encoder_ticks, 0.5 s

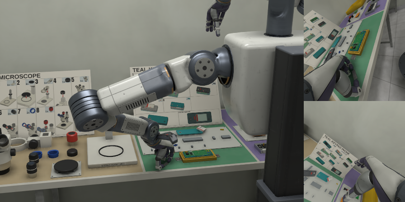R joints 115 15 -84 92 -101 93 -104, 543 29 1251, 0 0 -100, 100 0 0, 96, tips 15 -12 123, 21 106 124, 4 106 125, -13 107 122, -28 104 102. L joints -13 74 -34 123 41 -26 9, 331 271 776, 0 0 -100, -73 68 0, 22, tips 17 -21 106, 17 -72 107, 7 -44 74, -10 -41 66, -21 -39 60. Torso joints 731. Base. Camera -1024 553 1530, 93 -16 -33, -17 -99 -1
3362,2214,1092,3090,898,3109,866,96,15,-12,123,21,106,124,4,106,125,-13,107,122,-28,104,102,1898,2887,1664,3449,2513,1747,2146,22,17,-21,106,17,-72,107,7,-44,74,-10,-41,66,-21,-39,60,731,0,0,2048

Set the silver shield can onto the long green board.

3362,2213,1092,3089,898,3109,866,96,15,-12,123,21,106,124,4,106,125,-13,107,122,-28,104,102,1899,2887,1662,3446,2514,1747,2144,14,17,-26,106,17,-65,107,7,-44,74,-10,-41,65,-21,-39,60,731,0,0,2048
